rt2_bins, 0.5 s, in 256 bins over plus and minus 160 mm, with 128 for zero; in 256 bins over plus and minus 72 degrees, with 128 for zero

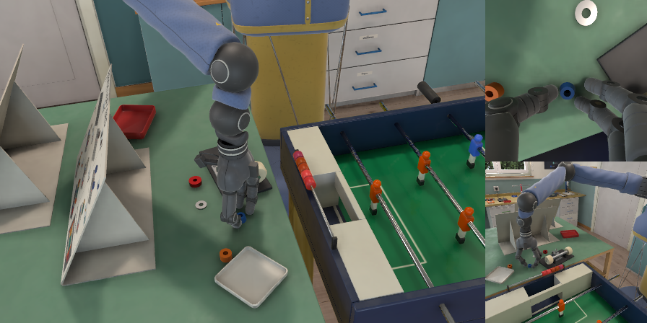R 922 -155 782, 0 1 -100, -95 31 0, 30, tips 0 -23 176, 15 35 178, -15 24 178. Base. Camera 1699 -81 1576, -77 -6 -64, -2 100 -6

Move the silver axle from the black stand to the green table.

0 128 128 145 128 128 125 142 128 107 128 128 135 128 128 147 128 128 128 128
